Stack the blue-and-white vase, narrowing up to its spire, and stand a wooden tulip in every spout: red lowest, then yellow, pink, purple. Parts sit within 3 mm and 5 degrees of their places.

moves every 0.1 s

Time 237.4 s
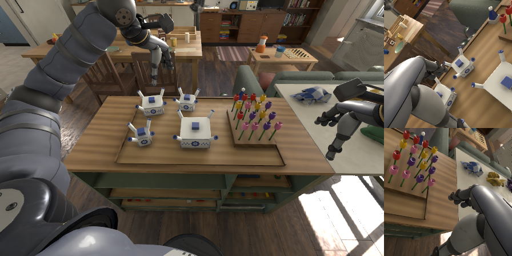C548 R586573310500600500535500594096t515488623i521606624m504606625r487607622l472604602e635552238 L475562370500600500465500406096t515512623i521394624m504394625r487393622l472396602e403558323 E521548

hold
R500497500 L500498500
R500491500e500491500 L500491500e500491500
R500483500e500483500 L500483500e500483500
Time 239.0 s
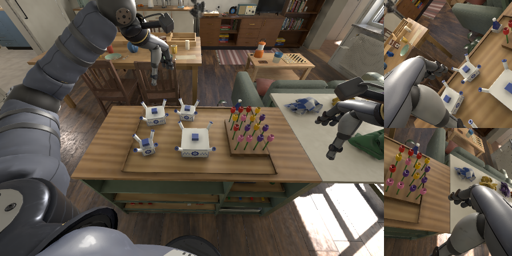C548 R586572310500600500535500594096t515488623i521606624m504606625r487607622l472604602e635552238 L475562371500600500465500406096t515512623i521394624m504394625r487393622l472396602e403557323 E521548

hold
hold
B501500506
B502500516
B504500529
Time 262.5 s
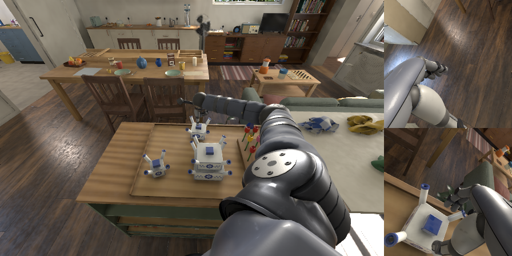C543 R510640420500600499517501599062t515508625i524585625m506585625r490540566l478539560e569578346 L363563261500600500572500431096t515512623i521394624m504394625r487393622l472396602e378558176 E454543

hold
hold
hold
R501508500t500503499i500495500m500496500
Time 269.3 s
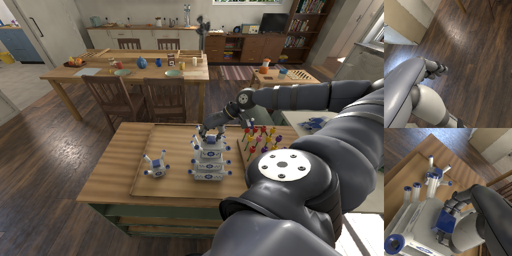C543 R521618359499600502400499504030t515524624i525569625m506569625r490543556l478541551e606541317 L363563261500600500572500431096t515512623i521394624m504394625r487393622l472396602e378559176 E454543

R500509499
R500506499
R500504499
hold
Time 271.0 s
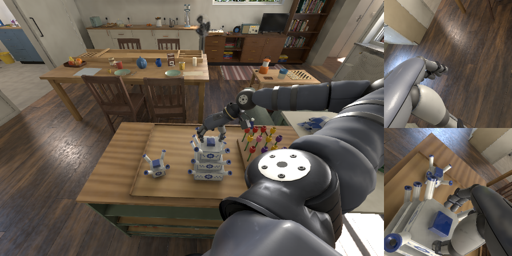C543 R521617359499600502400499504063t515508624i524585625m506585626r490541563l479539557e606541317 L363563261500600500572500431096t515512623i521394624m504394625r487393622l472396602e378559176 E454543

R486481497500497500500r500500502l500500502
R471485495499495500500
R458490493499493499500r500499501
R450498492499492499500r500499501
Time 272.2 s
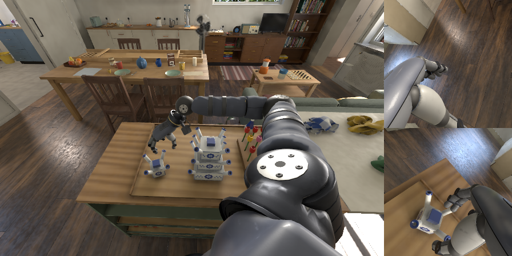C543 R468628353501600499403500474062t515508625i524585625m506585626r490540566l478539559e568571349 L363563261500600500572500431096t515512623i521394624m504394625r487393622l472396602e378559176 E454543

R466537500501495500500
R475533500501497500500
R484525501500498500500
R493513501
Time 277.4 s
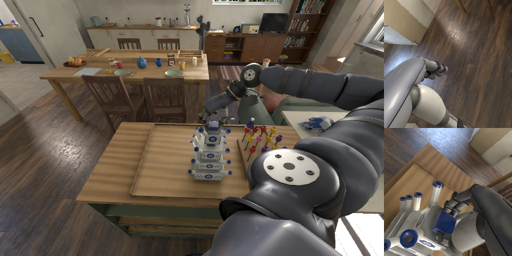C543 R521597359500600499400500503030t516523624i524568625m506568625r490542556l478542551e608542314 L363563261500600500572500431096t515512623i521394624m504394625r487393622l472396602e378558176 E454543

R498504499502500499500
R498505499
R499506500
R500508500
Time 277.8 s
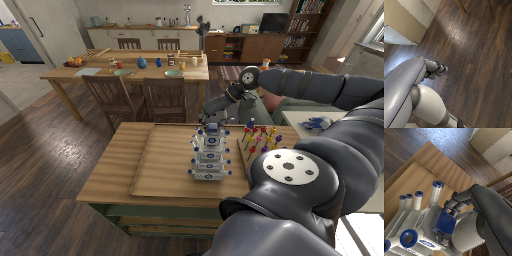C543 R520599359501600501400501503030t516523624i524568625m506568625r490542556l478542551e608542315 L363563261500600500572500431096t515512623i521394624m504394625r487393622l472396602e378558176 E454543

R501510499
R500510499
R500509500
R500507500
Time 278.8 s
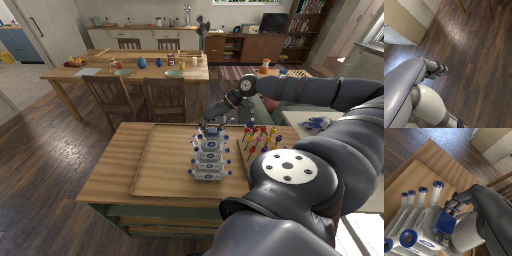C543 R521605359501600501400501503031t516522624i524568625m507568625r490543556l478542551e607542316 L363563261500600500572500431096t515512623i521394624m504394625r487393622l472396602e378558176 E454543

Rt500498500i501502500m499502500r500499500
Rt500497500i501503500m500503500
Rt500497500i500504500m500504500
Rt500490500i500511500m500511500r500500503l500498504
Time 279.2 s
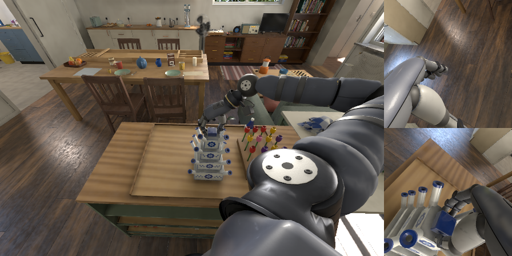C543 R521605359501600501400501503039t516518625i525572625m506572626r490542556l478542551e607542315 L363563261500600500572500431096t515512623i521394624m504394625r487393622l472396602e378558176 E454543

Rt500492500i499510500m500510500r500499504l500499503
R500498500t500495500r500499507l501498506
R500490500
R500479500r500499504l500500503
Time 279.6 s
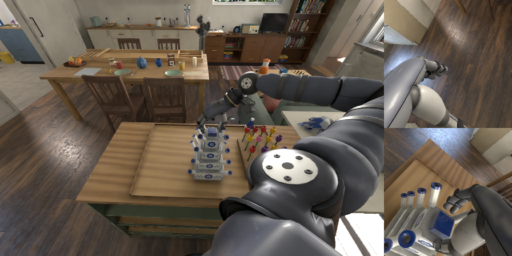C543 R521602359501600501400501503055t515512625i524581625m506581626r490541563l479539557e607542315 L363563261500600500572500431096t515512623i521394624m504394625r487393622l472396602e378558176 E454543

R502471504501503500500r500500502l500500502
R506466511500507500500r500500502l500500502
R512465521500510500500
R517466531500512500500
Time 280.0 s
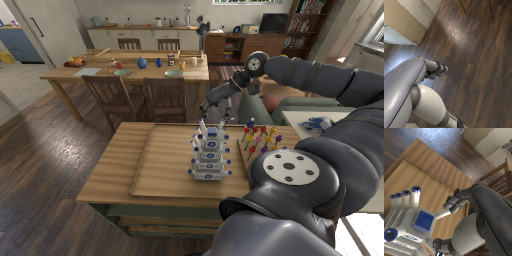C543 R524588366501600502401501514055t515512625i524581625m506581626r490540566l479539559e608542314 L363563261500600500572500431096t515512623i521394624m504394625r487393622l472396602e378558176 E454543

R521470538500513500500
R523474541500513500500
R524479543500514500500t500501500
R525481544500515500500
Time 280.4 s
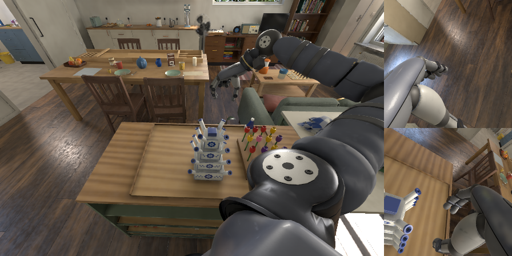C543 R534577384501600501406501534054t515512625i524581625m506581626r490540566l479539559e606542317 L363563261500600500572500431096t515512623i521394624m504394625r487393622l472396602e378558176 E454543

R527484544500515500500
R528486544500515500500
R529489544501515500500
R530492544501515500500
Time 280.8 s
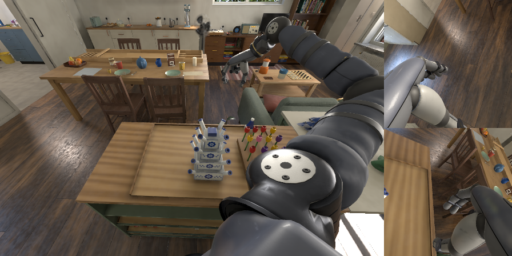C543 R546571403500600501416500554054t515512625i524581625m506581626r490540566l479539559e602544323 L363563261500600500572500431096t515512623i521394624m504394625r487393622l472396602e378558176 E454543

R531495544501515500500
R531497544501515499500
R533501543501515499500
R534505542501515500500
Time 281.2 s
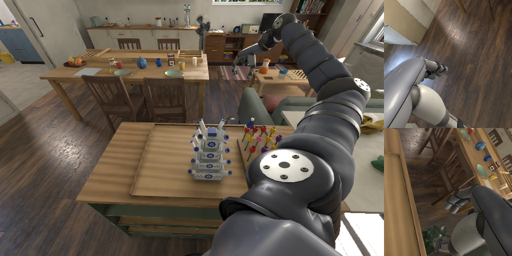C543 R560571422500600501430500572054t515512625i524581625m506581626r490540566l479539559e595549333 L363563261500600500572500431096t515512623i521394624m504394625r487393622l472396602e378558176 E454543

R535510540501515500500
R536515538500515499500
R536522533500514499500
R535528528501514499500
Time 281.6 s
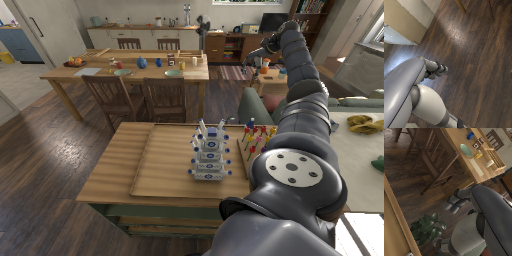C543 R575579437499600499447500585054t515512625i524581625m506581626r490540566l479539559e582555343 L363563261500600500572500431096t515512623i521394624m504394625r487393622l472396602e378558176 E454543

R534534520501514498500
R532539513501513498500
R529543507501513499500e509507494
R525544502501513499500e519506488
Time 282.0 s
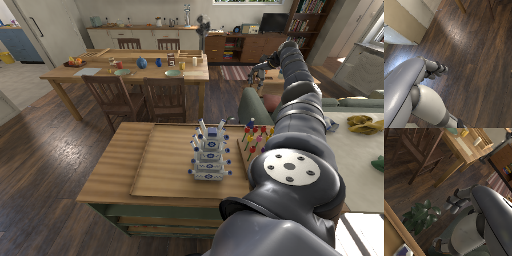C543 R588597442500600500465500594054t515512625i524581625m506581626r490540566l479539559e580557345 L363563261500600500572500431096t515512623i521394624m504394625r487393622l472396602e378559176 E454543

R521545496501512499500e525503482
R516547492501511500500
R513549488501511500500
R510551486500511500500
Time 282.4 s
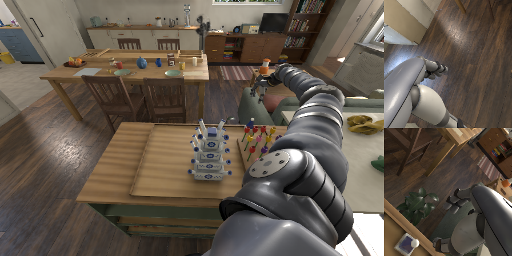C543 R595618438501600501481499598054t515512625i524581625m506581626r490540566l479539559e589557338 L363563261500600500572500431096t515512623i521394624m504394625r487393622l472396602e378559176 E454543

R507551486500510500500
R505550488500509501500
R504542491500508500500
R502532495500506500500
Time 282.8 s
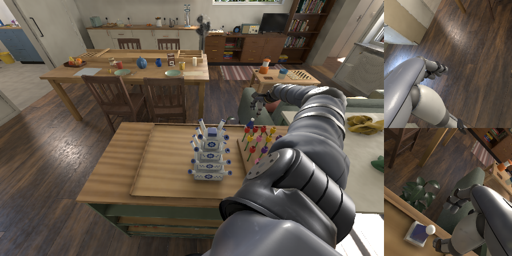C543 R597637433500600501494499600054t515512625i524581625m506581626r490540566l479539559e591557337 L363563261500600500572500431096t515512623i521394624m504394625r487393622l472396602e378559176 E454543

R500518497
hold
R500500500
hold
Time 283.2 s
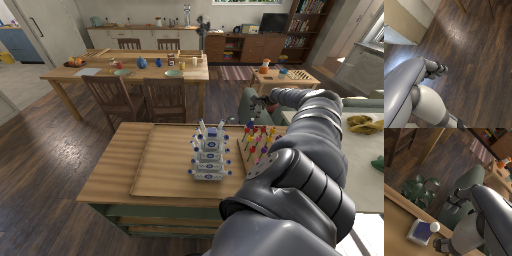C543 R597640433500600501496499600054t515512625i524581625m506581626r490540566l479539559e590560337 L363563261500600500572500431096t515512623i521394624m504394625r487393622l472396602e378559176 E454543

hold
R499509500500499500500t500501500i500498500m500498500
R499518499499498500500t500505500i500495500m500495500
R500524499m500495500
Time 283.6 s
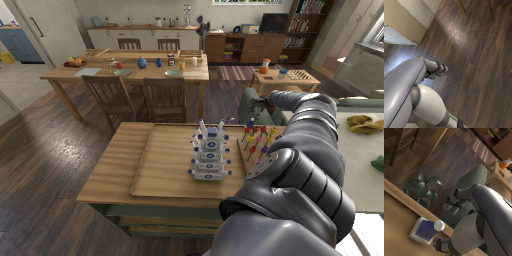C543 R597645433500600500494500600049t516515625i524578625m506578626r490540566l479539559e589563338 L363563261500600500572500431096t515512623i521394624m504394625r487393622l472396602e378559176 E454543

R500525500t499505500i500495500m500494500
R500526499t499504500i500495500m500494500
R500525499t500504500i500495500m500494500
R500521500t500505500i500495500m500494500
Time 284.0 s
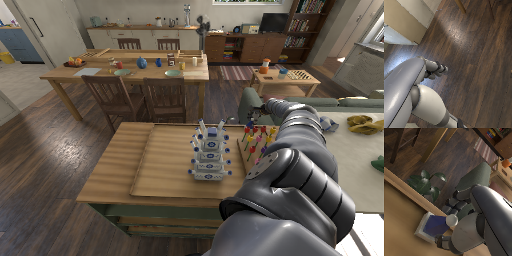C543 R597656433500600500494500600037t515520625i524572625m506571626r490540566l479539559e584573339 L363563261500600500572500431096t515512623i521394624m504394625r487393622l472396602e378559176 E454543

R500516500t500505500i500495500m500494500
R500509500t500505500i500495500m500494500
Rt500505500i500495500m500494500
Rt500505500i500495500m500500499
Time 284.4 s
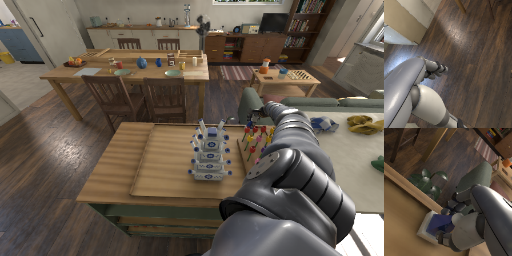C543 R597659433500600500494500600025t515525625i524566625m506565626r490540566l479539559e581578340 L363563261500600500572500431096t515512623i521394624m504394625r487393622l472396602e378559176 E454543

Rt500506500i500495500
Rt500501500i500495500
Rt501510498i499496499m500494499
Rt502519494i498491497m500489497r500500497l500500497
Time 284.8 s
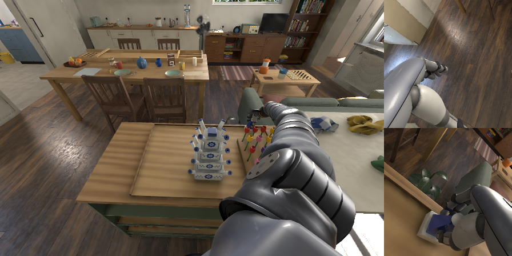C543 R597659433500600500494500600024t515526625i524564626m506566625r490540566l479539559e581578340 L363563261500600500572500431096t515512623i521394624m504394625r487393622l472396602e378559176 E454543

Rt503528490i498488495m500486495l501500497
R500498500
R500490500500499500500i498487495m499487495r500500497l501501498
R499480501500498500500l500500498
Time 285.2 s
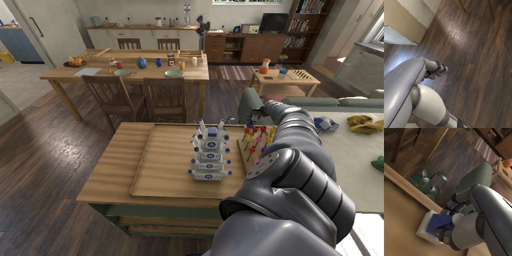C543 R597657433500600500493500600021t515528624i523564625m506564625r490540562l479540556e582576339 L363563261500600500572500431096t515512623i521394624m504394625r487393622l472396602e378559176 E454543

R493468506500495500500r500500497l500500498
R485461510500491500500r500500497l500500498
R476459514500488500500
R470460516500486500500r500501497l500501498
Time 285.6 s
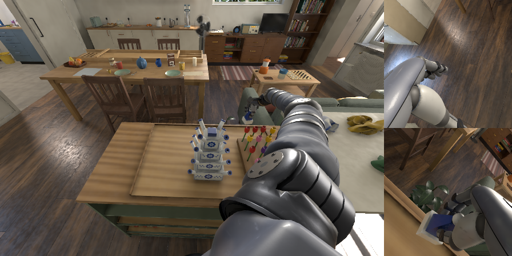C543 R589641438501600500479500598021t515528625i523564625m506564625r491540559l479540553e584569340 L363563261500600500572500431096t515512623i521394624m504394625r487393622l472396602e378559176 E454543

R466461515500485501500
R464462513500485501500
R462463509500484500500r499501499l500501499
R460464504500484500500e493488506
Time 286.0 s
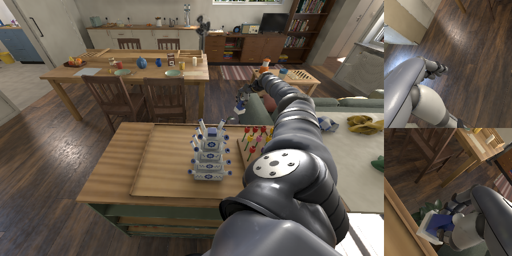C543 R575627442500600500459500591021t515528625i523564625m506564625r490541557l478541552e580566344 L363563261500600500572500431096t515512623i521394624m504394625r487393622l472396602e378559176 E454543

R460464499500484500500
R461464494500484500500r500501499
R461465488500484501500
R462466483500484501500
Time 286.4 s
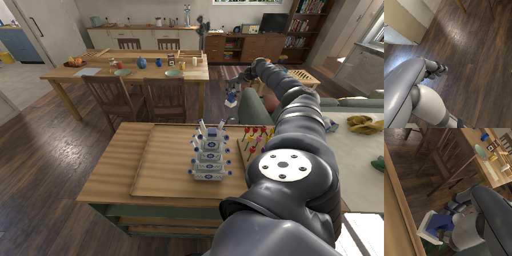C543 R556610439501600500436500577020t515528624i523564625m506564625r490542556l478542551e580561344 L363563261500600500572500431096t515512623i521394624m504394625r487393622l472396602e378559176 E454543

R464467477500484501500
R465469472500484501500
R468471468500484500500
R470473464499485500500
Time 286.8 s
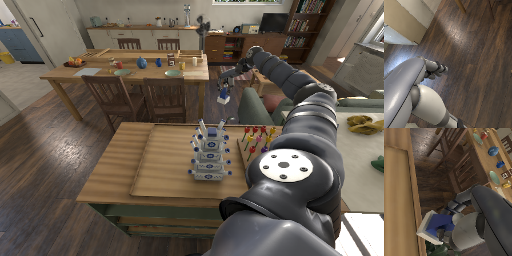C543 R542597427501600501420501560020t515528624i523564625m506564625r490543556l478542551e586556340 L363563261500600500572500431096t515512623i521394624m504394625r487393622l472396602e378559176 E454543

R473475460499485501500
R475477458499485501500
R478479456499486501500
R480481454500486501500
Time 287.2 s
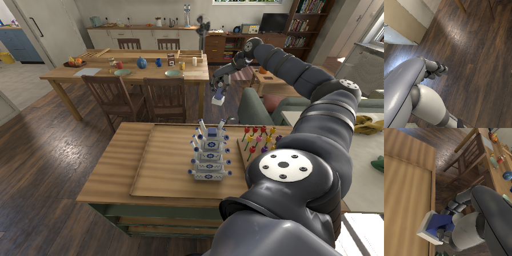C543 R532587408501600500409500541020t515528624i523564625m506564625r490543556l478542551e593551334 L363563261500600500572500431096t515512623i521394624m504394625r487393622l472396602e378559176 E454543

R482483451500486501500e516491484
R483485450499487500500
R485488449499488500500
R487491449499488501500
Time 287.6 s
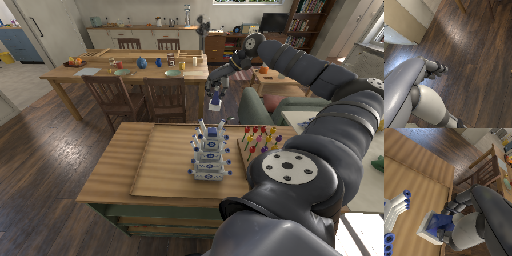C543 R526582390501600501403501525020t515528624i523564625m506564625r490543556l478542551e600547327 L363563261500600500572500431096t515512623i521394624m504394625r487393622l472396602e378558176 E454543

R489494448499489501500
R490497448499490501500
R492503451499491500500
R494509458499492500500
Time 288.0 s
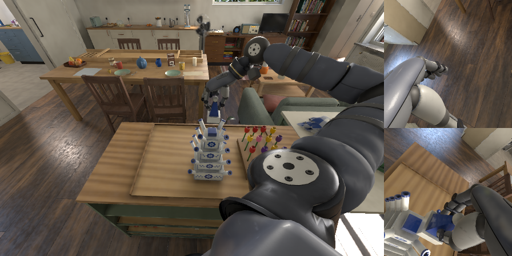C543 R522581368501600501400501510020t515528624i523564625m506564625r490543556l478542551e606543318 L363563261500600500572500431096t515512623i521394624m504394625r487393622l472396602e378559176 E454543

R497513471499494501500t502526491i499487496m500486494
R499515485499496501500
R500510494
R500503499499499500500
